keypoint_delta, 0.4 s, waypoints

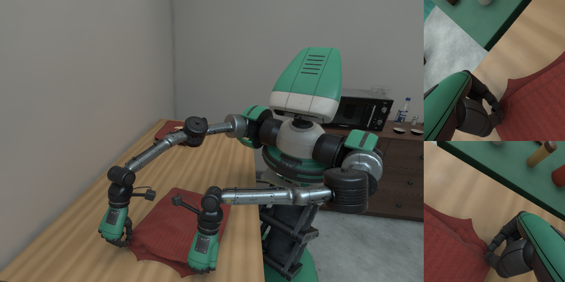R -243 601 522, 11 94 32, -31 34 -89, 0, tips 16 37 123, 17 52 124, 7 45 63, -10 43 56, -22 42 51. L -5 602 447, 13 94 32, 33 -34 88, 0, tips 15 -38 123, 17 -53 124, 7 -45 62, -10 -43 56, -22 -42 51. Base. Camera 1434, 2 42 91, 100 -4 0

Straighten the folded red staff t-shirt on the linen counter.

R499499497t500506498i500496498m500500501r500500501l501500500 L497499498500501501500501501t500495498i500504498m500500501r500500501l501501501 B500500500
